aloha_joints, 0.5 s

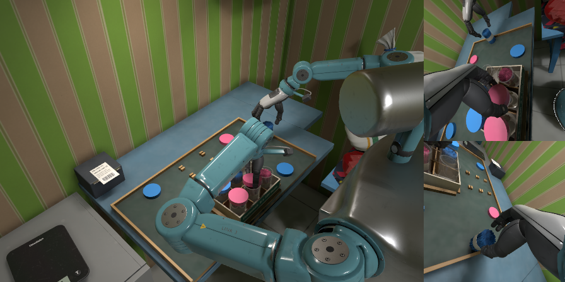R joints 109 61 -109 94 106 -44 -20, 559 -291 99, 0 -1 -100, 70 71 0, 51, tips 15 13 125, 21 80 126, 4 80 125. L joints 84 19 -73 115 64 -90 45, 412 -7 117, -16 16 -97, -69 69 23, 51, tips 15 -14 124, 21 -79 125, 4 -80 125. Torso joints 258. Base. Camera 35 558 824, 53 -55 -64, -73 -68 -2
[1.461, 0.334, -1.272, 2.012, 1.110, -1.572, 0.790, 0.53, 0.015, -0.014, 0.124, 0.021, -0.079, 0.125, 0.004, -0.080, 0.125, 1.907, 1.073, -1.904, 1.638, 1.847, -0.763, -0.351, 0.54, 0.015, 0.013, 0.125, 0.021, 0.080, 0.126, 0.004, 0.080, 0.125, 0.258, 0.000, 0.000, 0.000]

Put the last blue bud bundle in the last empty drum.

[1.377, 0.455, -1.275, 2.204, 0.922, -1.461, 0.849, 0.38, 0.016, -0.027, 0.123, 0.020, -0.071, 0.124, 0.004, -0.075, 0.124, 1.891, 1.076, -1.908, 1.644, 1.828, -0.736, -0.339, 0.54, 0.015, 0.014, 0.125, 0.021, 0.080, 0.126, 0.004, 0.080, 0.125, 0.259, 0.000, 0.000, 0.000]
